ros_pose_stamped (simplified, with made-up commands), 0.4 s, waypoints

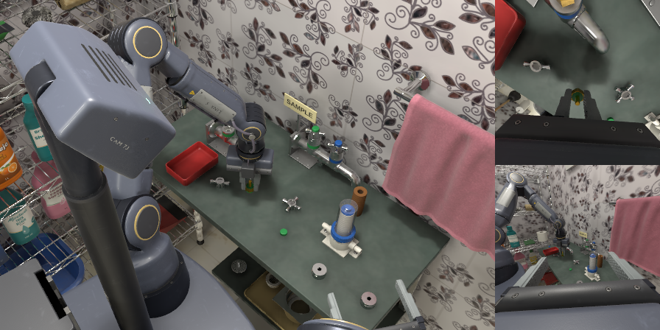R 310 -209 293, 45 89 -7, 89 -44 6, 110. L 411 257 62, 0 0 -100, 71 -70 0, 21. Base. Camera -113 -440 1123, 39 53 -75, 80 -60 0
right_pose: {position: {x: 0.3097, y: -0.2092, z: 0.2935}, orientation: {x: -0.612, y: -0.401, z: -0.590, w: 0.342}}
right_gripper: {position: 0.1100}
left_pose: {position: {x: 0.4110, y: 0.2569, z: 0.0622}, orientation: {x: -0.923, y: -0.385, z: 0.000, w: 0.002}}
left_gripper: {position: 0.0209}
base: {forward: 0.0000, left: 0.0000, turn_left: 0.000}

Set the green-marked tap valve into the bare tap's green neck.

left_pose: {position: {x: 0.4309, y: 0.3125, z: 0.1402}, orientation: {x: -0.887, y: -0.462, z: 0.000, w: 0.002}}
left_gripper: {position: 0.0180}
base: {forward: -0.0001, left: 0.0001, turn_left: 0.000}
